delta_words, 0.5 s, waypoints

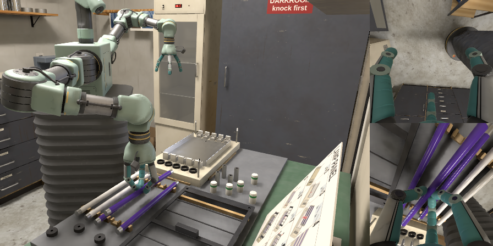R -122 444 752, 0 100 0, -87 0 49, 8, tips 0 -18 146, 2 7 145, -8 7 142. L -87 218 1676, 0 100 0, 10 0 -99, 142, tips 0 82 147, 71 -41 147, -71 -41 147. Base. Camera 1359, 1 30 95, 100 -2 0

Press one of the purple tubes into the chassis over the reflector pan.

R right 38 up 43 away 113 tipaway 2 tipleft 4 open 19t500530481i471477468m526483476 L right 0 B500500500
